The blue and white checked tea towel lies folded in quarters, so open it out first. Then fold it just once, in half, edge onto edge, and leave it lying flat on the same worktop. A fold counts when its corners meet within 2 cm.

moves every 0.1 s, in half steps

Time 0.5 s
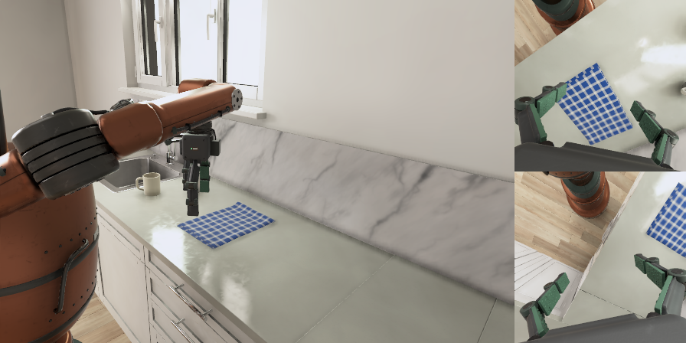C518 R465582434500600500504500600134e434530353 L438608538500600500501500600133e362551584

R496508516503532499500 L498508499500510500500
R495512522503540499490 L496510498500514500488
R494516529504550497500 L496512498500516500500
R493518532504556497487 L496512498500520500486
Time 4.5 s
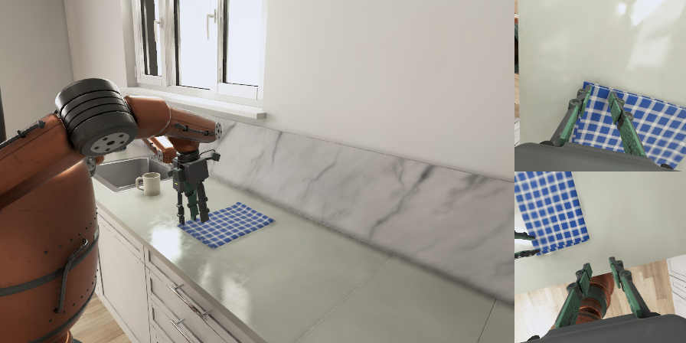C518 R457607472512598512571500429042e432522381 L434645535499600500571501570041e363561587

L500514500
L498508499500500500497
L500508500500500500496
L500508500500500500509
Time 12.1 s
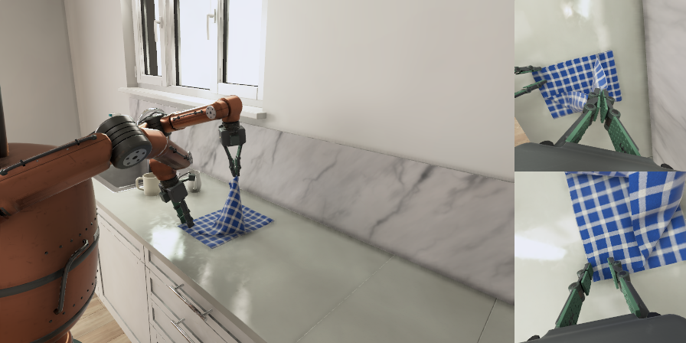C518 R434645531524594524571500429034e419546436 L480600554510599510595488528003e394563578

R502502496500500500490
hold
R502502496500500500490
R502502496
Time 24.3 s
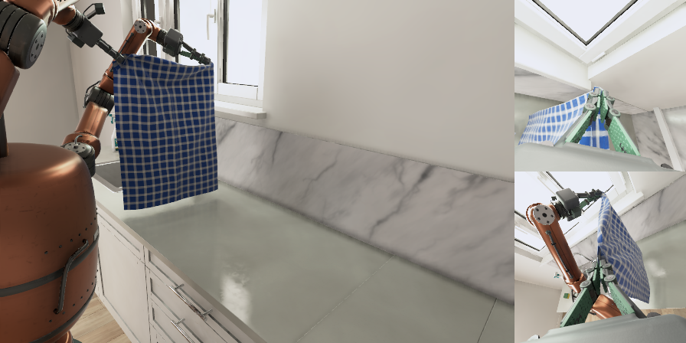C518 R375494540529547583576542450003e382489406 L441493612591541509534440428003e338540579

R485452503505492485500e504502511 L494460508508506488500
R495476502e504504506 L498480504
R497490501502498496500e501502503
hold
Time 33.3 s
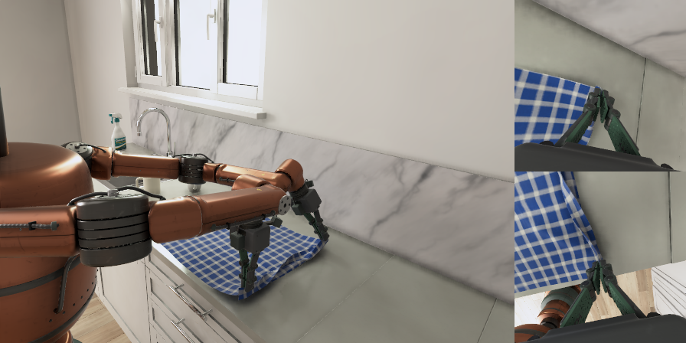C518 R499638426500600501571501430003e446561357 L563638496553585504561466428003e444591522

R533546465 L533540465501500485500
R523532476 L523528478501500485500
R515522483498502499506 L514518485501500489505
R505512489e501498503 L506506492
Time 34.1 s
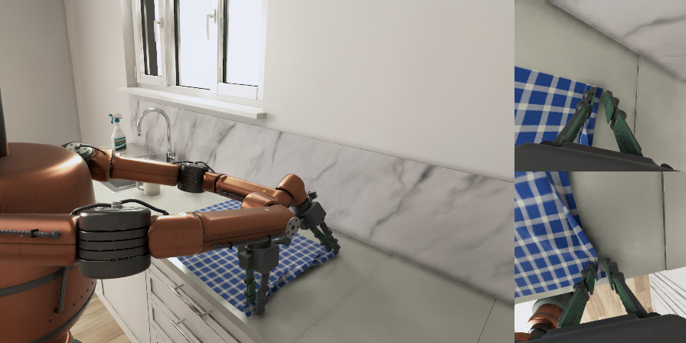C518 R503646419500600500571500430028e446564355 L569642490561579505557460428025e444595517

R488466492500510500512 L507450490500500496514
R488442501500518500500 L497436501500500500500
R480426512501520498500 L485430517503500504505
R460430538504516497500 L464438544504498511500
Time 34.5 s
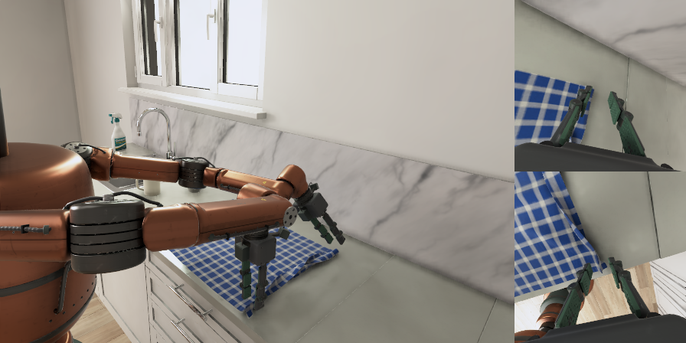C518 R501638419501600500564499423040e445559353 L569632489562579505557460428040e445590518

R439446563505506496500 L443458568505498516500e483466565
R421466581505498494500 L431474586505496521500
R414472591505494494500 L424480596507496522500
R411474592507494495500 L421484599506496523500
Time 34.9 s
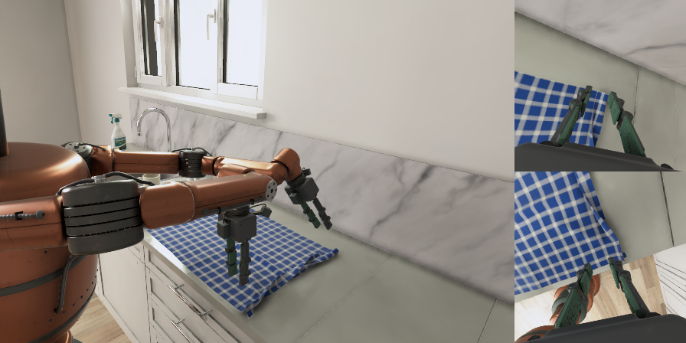C518 R489630432505600503563499423040e444552354 L558626503553584509562469428040e441585530

R412474590508494493500 L420484596506498523500
R412474590508492493500 L419486598508498524500
R411474592508492493500 L421484599508498524500
R411474592507492495500 L421482599509496522500
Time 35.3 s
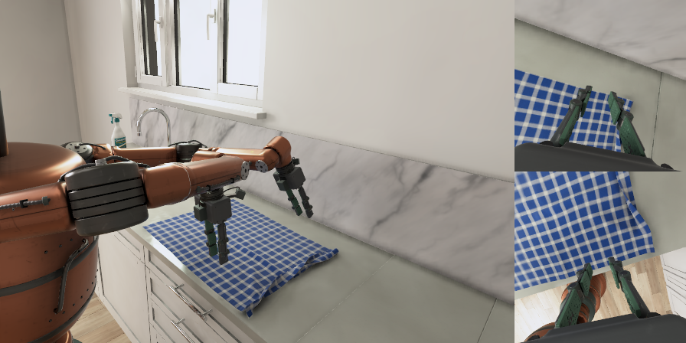C518 R473625448509599508566500425040e443547360 L544623520542590514566481428040e435582543

R412476590507494495500 L422484597508496524500
R412476590508492493500 L422486597508496524500
R414476589506494492500e491466567 L423486593506496523500
R428478576505494494500e490470560 L435486579506496519500
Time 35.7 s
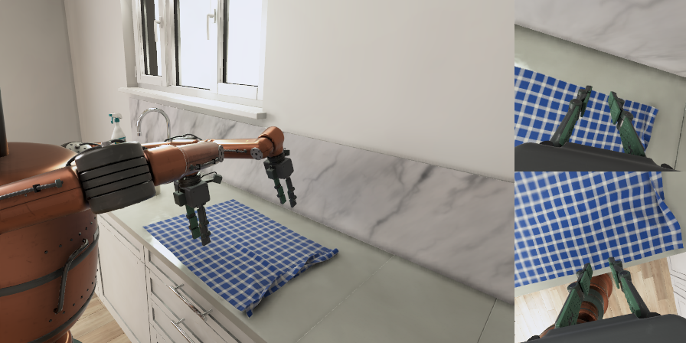C518 R458621464514598512570499428040e443542370 L531620537529594519569493428040e429578552

R444484557505496496500e491476545 L450490560504498513500
R469490529 L472494533504498509500
R487496512
L497498501501500503500
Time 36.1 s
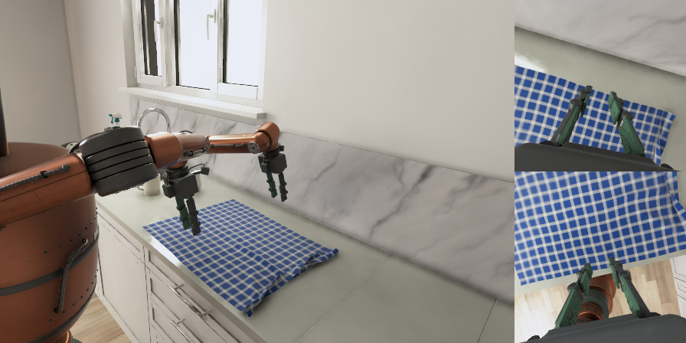C518 R451619472516598514571499429040e441539377 L524619545523595522571499429040e426577556

hold
hold
L500498500
hold
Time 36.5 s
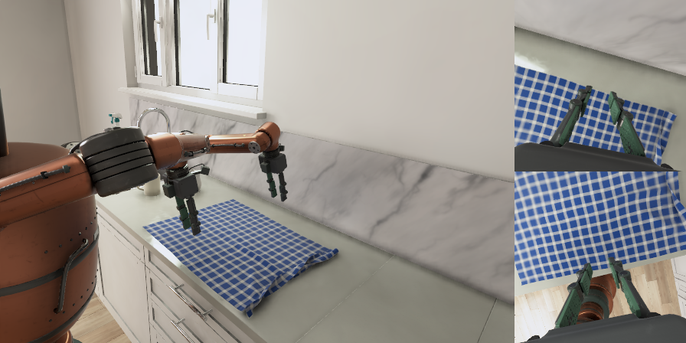C518 R451619472515598514571499429040e441539377 L524619546522595521571500429040e426576556

R499506497 L500506496
R500520496 L500520491500502500500
R502544492500502500500 L501544485500504500500
R504572488500504500500 L504572475500508500500
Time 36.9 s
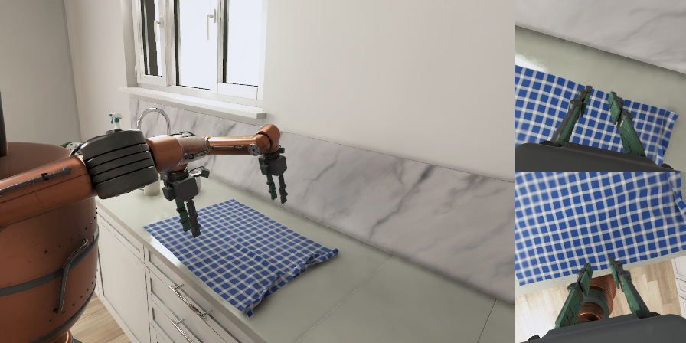C518 R451622472515598515571500429040e442541377 L525622544522595521570500428040e426578556

R505592485 L505592469500510500497e497538501
R505600487500504500500 L503600468500510500497
R504590488500504500500 L502588474500508500500
R501572494 L501570480
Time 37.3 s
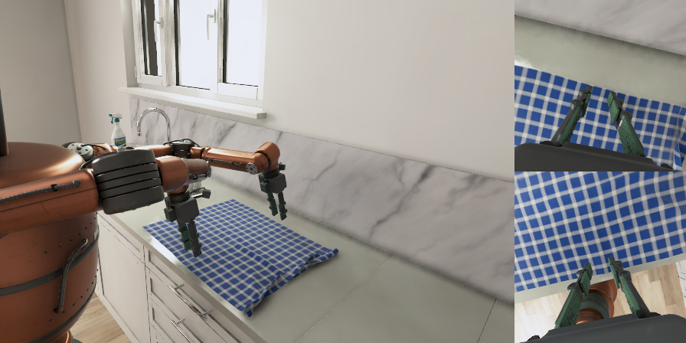C518 R452639469515598514569499427040e445549377 L525639539523595520566500424037e426585555

R502548496 L500548491
R499530497 L500530496
R499516497 L498516499
hold
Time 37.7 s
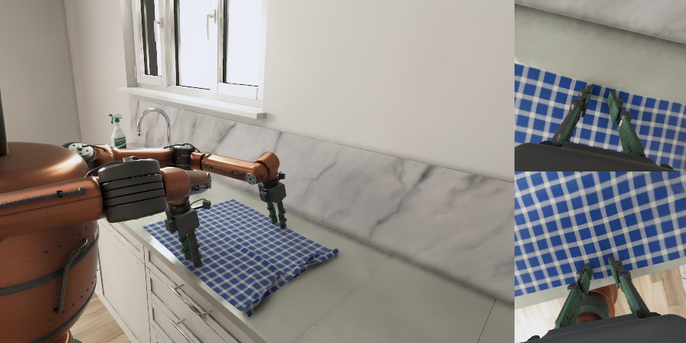C518 R452646469516598514568499427040e446553378 L525646538523595520565500424037e426589555

R500502500500500500489 L500502500501502498491
R500502500
R500504500500500500490 L500504500500500500483
R500504500500500500490 L500504500
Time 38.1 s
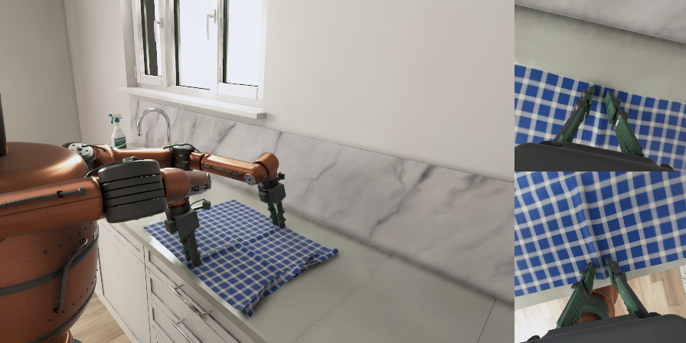C518 R452646469516598514568499427028e446553378 L525646538524595520565500424023e426589555

R500506500500500500490 L500504500500500500490
R500506500500500500490 L500506500500500500490
R500508500500500500491 L500506500500500500492
R500508500500500500493 L502506501
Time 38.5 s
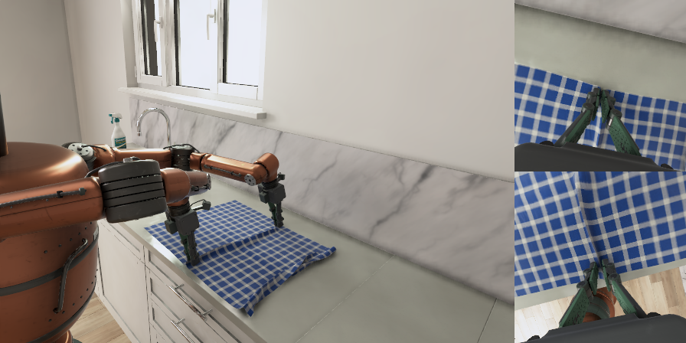C518 R452646469516598514568499427011e446553378 L525646538524595520565500424006e426589555

R500508500500500500495 L501506498500500500495
hold
L500506500
hold
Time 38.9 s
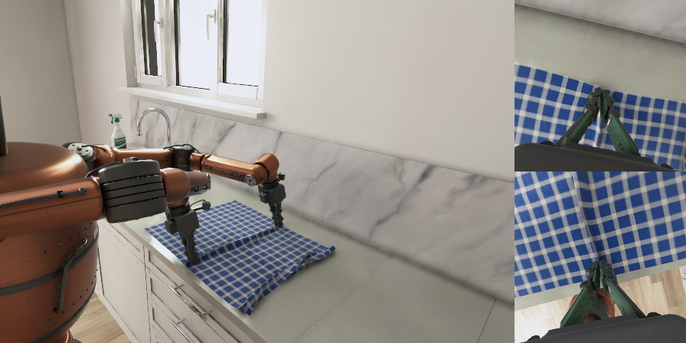C518 R452647469516598514568499427003e446553378 L526646538524595520565500424002e426589555

hold
hold
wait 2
R500496500 L500496500
R500484500 L501482498
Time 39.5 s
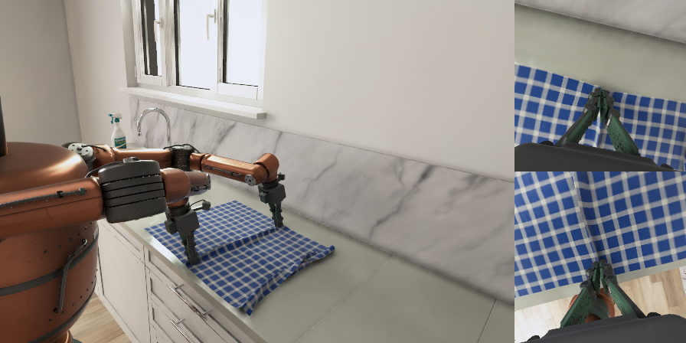C518 R452646469516598514568499427003e446553378 L525646538524595520565500424002e426589555

R501458498 L501458498
R501432498 L501430498499500497500
R499406497 L498404499500500496500
R501392498501498498500 L500390500498498495500
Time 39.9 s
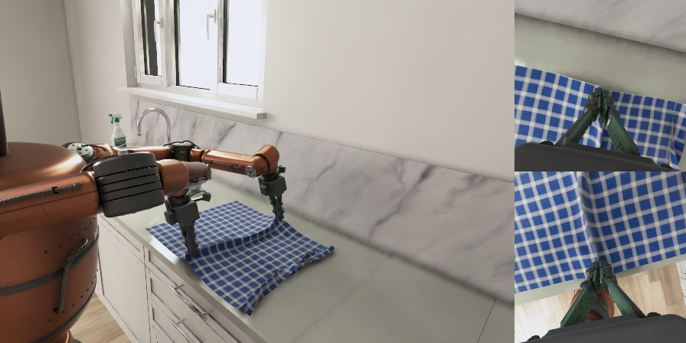C518 R452637469516598514568499427003e444548376 L526636538525595520565499424002e426585556

R504382497e479438485 L502382501499498493500
R505378496 L502380501497498492500
R505378494 L502378501498498490500
R505378496499498502500 L501378503496498489500e496446503
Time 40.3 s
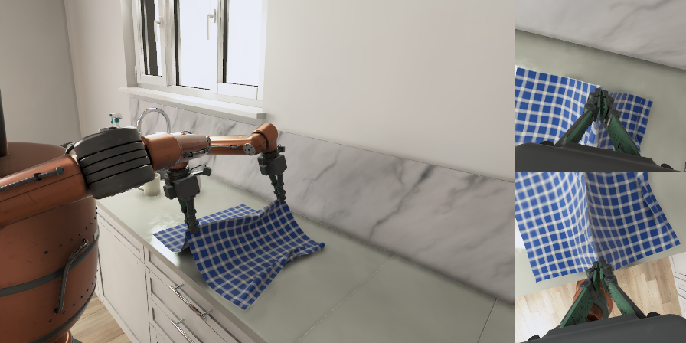C518 R453615468517598514569499428003e441537373 L526615538530594519566495425002e426576556

R505378498 L502380501496498489500e496446500
R506378496 L501380503497498487500
R506378496500498500500 L502378501497498487500
R505380496 L502380501497498487500
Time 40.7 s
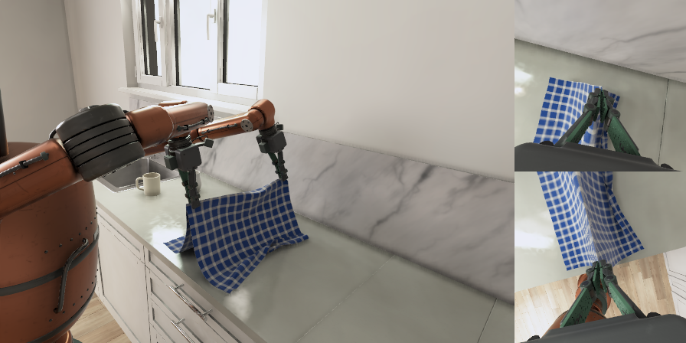C518 R454594468516598514570499428003e437529371 L526594539536592518566489426002e425567556

R505380496500498500500 L504380502496498489500
R505382496 L504382502496498489500
R505394496 L501394503498498490500
R504410497500498500500 L500408500498498490500
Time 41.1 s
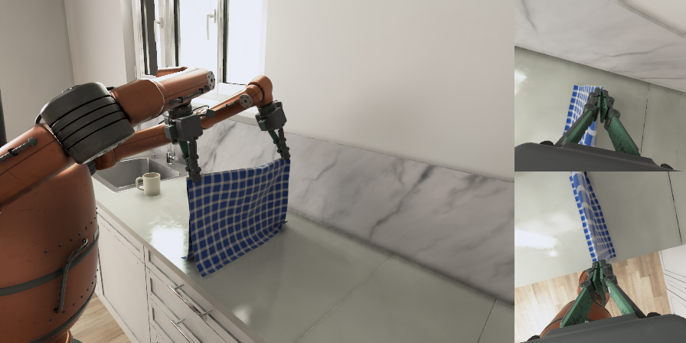C518 R455573467515598515570500429003e432522372 L527573539541590516566483427002e426558553

R504436497 L500434500499498493500
R503456499 L502456501
R500478500 L500478500
R500490500
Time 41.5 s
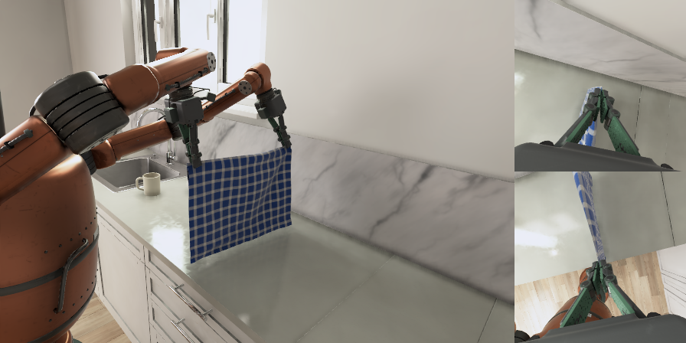C518 R456564467515598515571500430003e430519374 L527564539544588516566480427002e426554551

L498498499501500498500
hold
L500500500
hold
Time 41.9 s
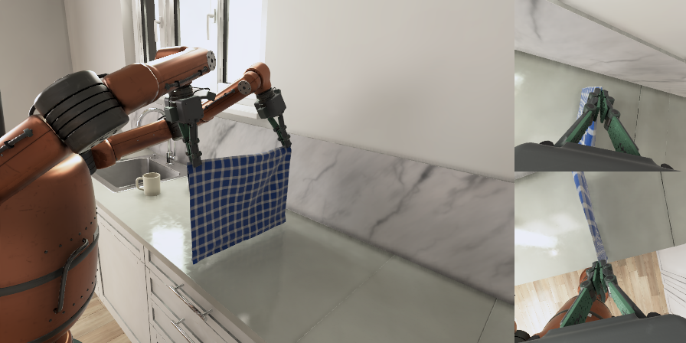C518 R456563467515598515571500430003e430519374 L527564539545588516566480427002e426554551

hold
hold
hold
hold
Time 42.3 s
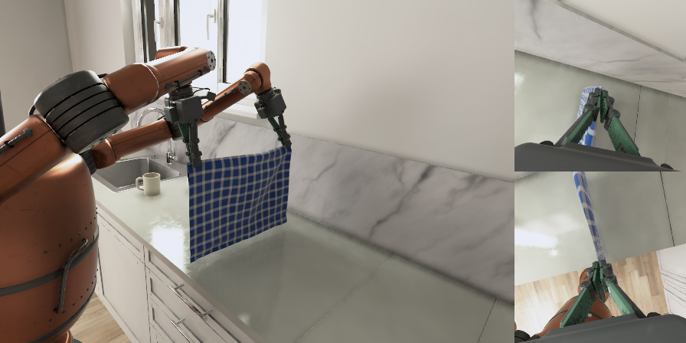C518 R456564467515598515571500430003e430519374 L527564539544588516566480427002e426554551

hold
hold
hold
hold
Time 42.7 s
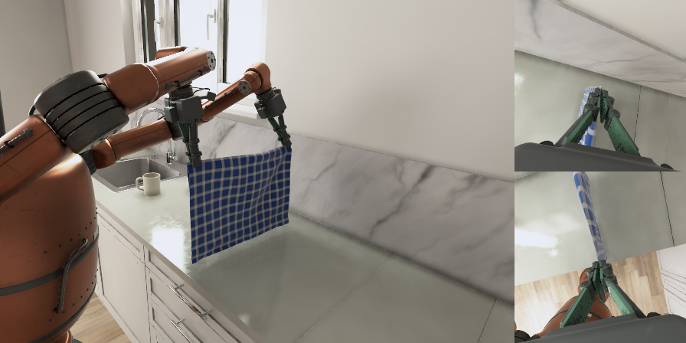C518 R456564467515598515571500430003e430519374 L527564539544588516566480427002e426554551

hold
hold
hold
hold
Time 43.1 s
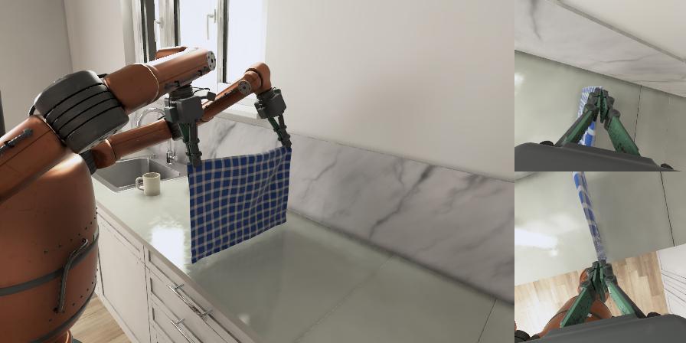C518 R456564467515598515571500430003e430519374 L527564539544588516566480427002e426554551

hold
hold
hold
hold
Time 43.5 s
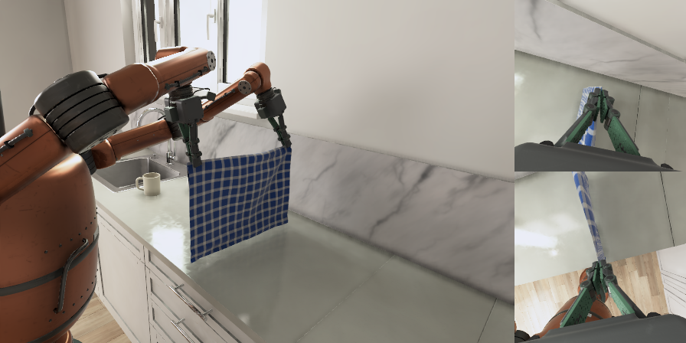C518 R456564467515598515571500430003e430519374 L527564539544588516566480427002e426554551

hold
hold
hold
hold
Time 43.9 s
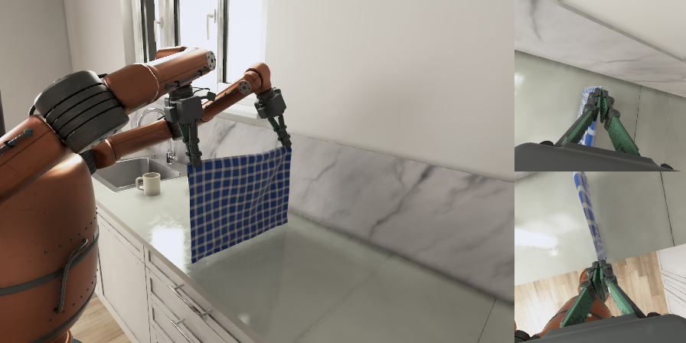C518 R456564467515598515571500430003e430519374 L527564539544588516566480427002e426554551

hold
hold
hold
Le510518494
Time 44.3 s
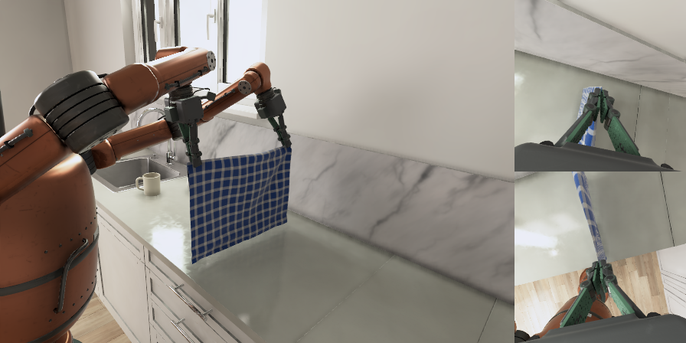C518 R456564467515598515571500430003e430519374 L527564539544588516566480427002e426554551

Le517530488
Re496494500 Le525540481
R499500502 Le524538479
R492502507 L493502505
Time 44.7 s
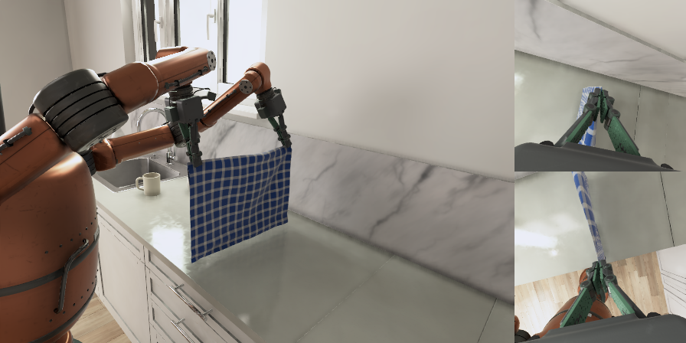C518 R456563467515598515571500430003e430518374 L527564539545588516565480427002e430560549

R480510517 L481508515499498502500
R462522535 L463522537
R442532556 L444532557498500504500
R426544570 L429546574497500505500e438530578
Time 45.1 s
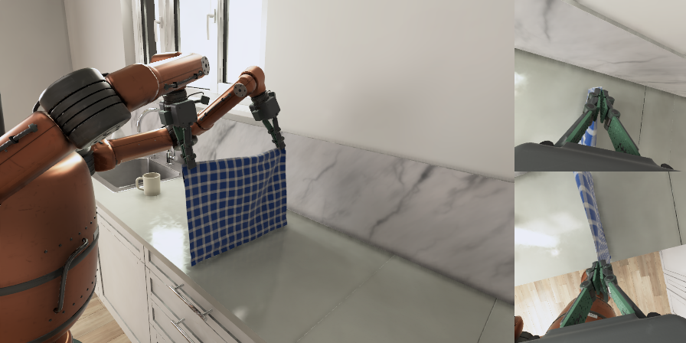C518 R449568474515598515571500430003e430518378 L521568546543589516566481428002e426565554

R418554577501500498500 L420552578497500510500e423528580
R419564575 L421562576498500513500e425530572
R423572571504500497500 L425572572500500513500e426528566
R427580568505500498500 L431580570500500513500e424528560
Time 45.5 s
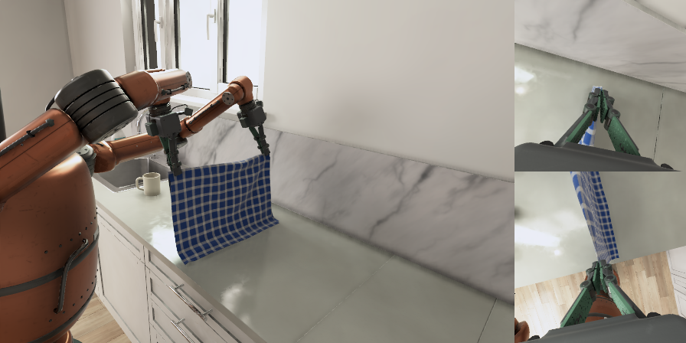C518 R435579487517597515571499429003e429518389 L507580560538591516567484428002e413570568

R429586565506500496500 L432584568501498512500e423532555
R432590564 L433588565500498509500e419526553
R433590560504500497500 L437590562501498507500e409524550
R434598559504500497500 L438598560
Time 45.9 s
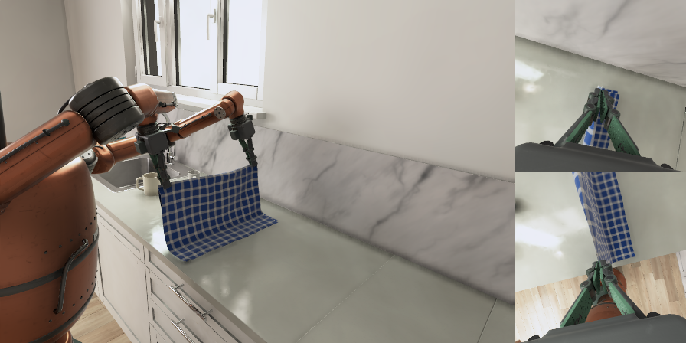C518 R423596499518597517571499429003e428522401 L496596571533593516569488428002e399575578

R440596557 L441596560500500504500
R438596556504498497500 L439596559499500506500
R437596558504498497500 L437594558501500507500
R437596558504500497500 L439594559
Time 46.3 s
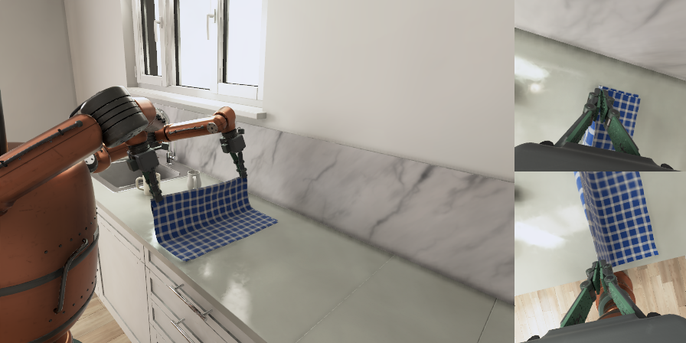C518 R413613510520596519571499430003e425527415 L485613582530594516569491428002e382576585

R439596559504500497500 L440596557502500505500
R440596557504500497500 L441596560
R440596557 L440594557500500504500
R441590553505500498500 L443590554500498504500
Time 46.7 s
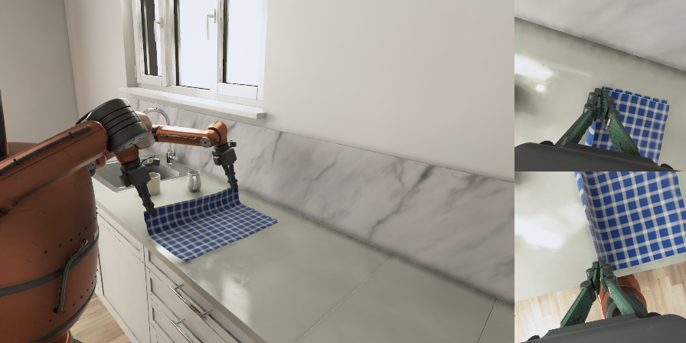C518 R402631520521596520571499429003e419535430 L475630593527595517569493428002e368573588

R449582548 L449580548
R457568541 L458568539501500503500
R466556532 L466554532
R475540523 L475540523
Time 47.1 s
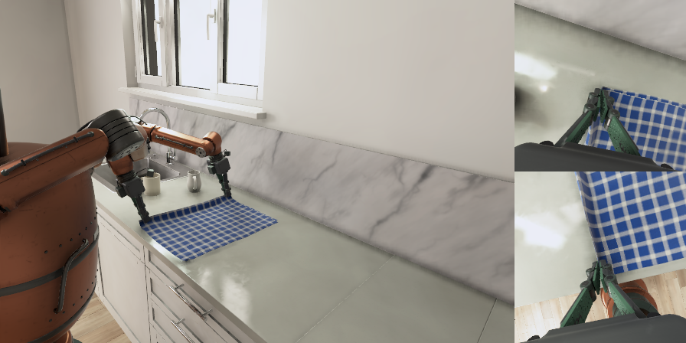C518 R394643528522595521571499429003e413542441 L467642600526595517570494428002e362568588

R484528514 L483528516
R490514506 L491514509
hold
hold
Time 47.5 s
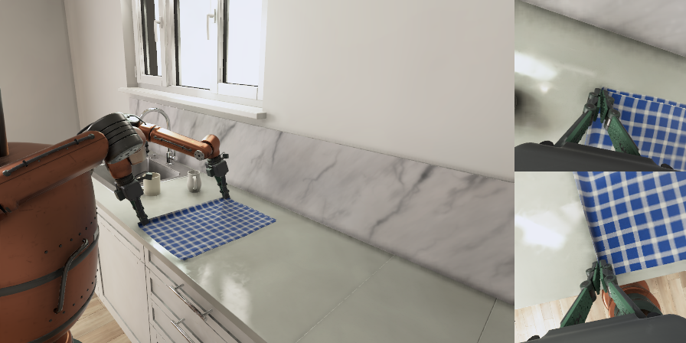C518 R393646529522595522571500429003e411545443 L466645602526595517570494428002e360567588

hold
R500498500500500500505 L498498499500500500510
R500494500500500500513 L498496499500500500514
R498484499 L499484497
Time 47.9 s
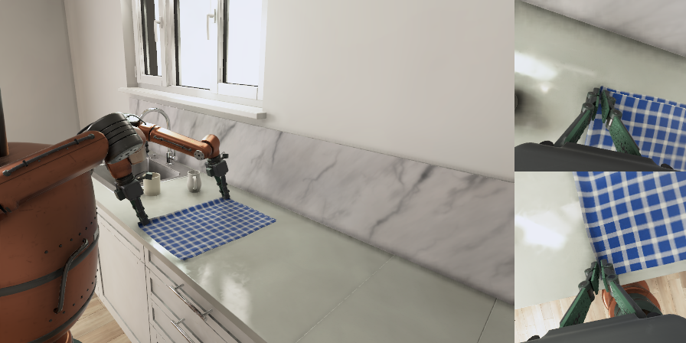C518 R393645529522595522571500429012e411545443 L466645602526595517570494428011e360567588

R499470497500500500516 L500470496500500500517
R502448492 L504446493
R508430484500500500509 L509428487500500500508
R523422467499500502500 L526420471
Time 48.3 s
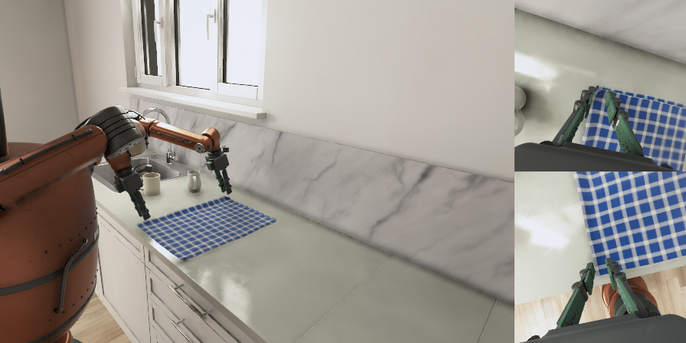C518 R393636528522595522571500429031e411541441 L467636601526595517570494428031e360562587

R541426447496500503511 L544426453502500501510
R558436426 L565438434
R569444414495500504510 L579446424500500500510
R575448406495500504500 L586448416
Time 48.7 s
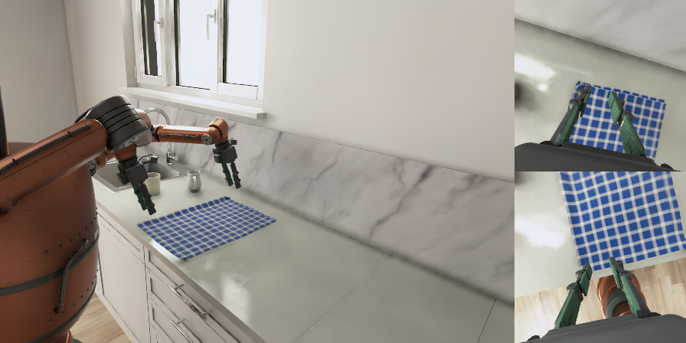C518 R403625515520596520571500430045e419533428 L478625590526595517570494428044e370573588

R574448403493500505510 L585446413500500500510
R574448403493500505500 L585446413
R573450405493500505510 L584448415500500500509
R573452409494500504500 L582452418
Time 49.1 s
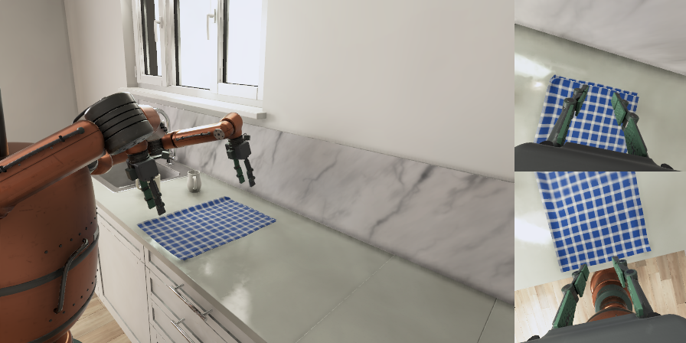C518 R416615498517597517571500430058e429529409 L493616575525595517570494428057e390582582

R568456415494500504505 L577454423501500498505
R552464432 L560464439
R535476453496500503500 L540474457
R517488475 L519486480
